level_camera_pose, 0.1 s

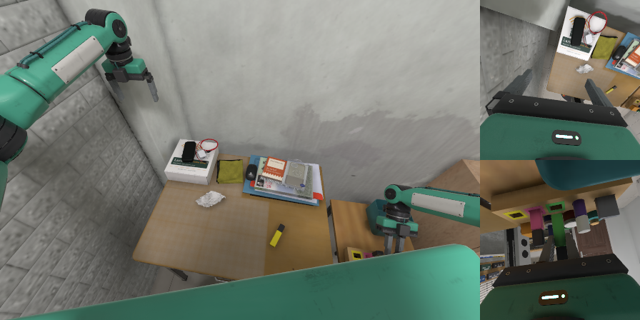R 540 749 187, -13 63 -77, 99 0 -16, 23. L -350 385 596, -1 100 0, 100 1 -6, 110. Base. Head -8 50. Camera 858, 0 77 63, 100 0 0
R635687297487563423599500484023 L413596399499600500600501494110 B500500500 E500500

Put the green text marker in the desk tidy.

R635688297488563423599500484014
